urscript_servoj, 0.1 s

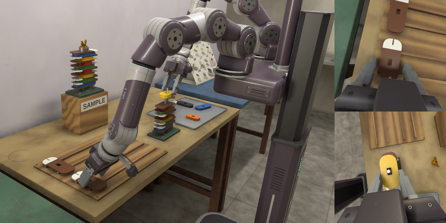R joints -32 44 4 119 -84 -26 28, 354 106 979, -1 50 -87, 100 1 -1, 41. L joints 72 72 16 73 -104 -32 36, 313 601 819, 53 0 -85, 0 -100 0, 65. Torso joints 809. Base. Camera -276 1169 1347, 48 -80 -35, -84 -53 7
servoj([-0.5522, 0.7604, 0.0734, 2.0723, -1.4684, -0.4473, 0.4945]) # right
rq_move(145) # right
servoj([1.2591, 1.2487, 0.2834, 1.2752, -1.8072, -0.5512, 0.6355]) # left
rq_move(79) # left
set_torso([0.809])
set_base([0.000, 0.000, 0.0000])

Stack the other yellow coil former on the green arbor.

servoj([-0.5555, 0.8118, 0.1232, 2.0225, -1.3607, -0.4542, 0.3783]) # right
rq_move(172) # right
servoj([1.2589, 1.2706, 0.2824, 1.2562, -1.8022, -0.5499, 0.6303]) # left
set_base([0.000, 0.000, -0.0002])
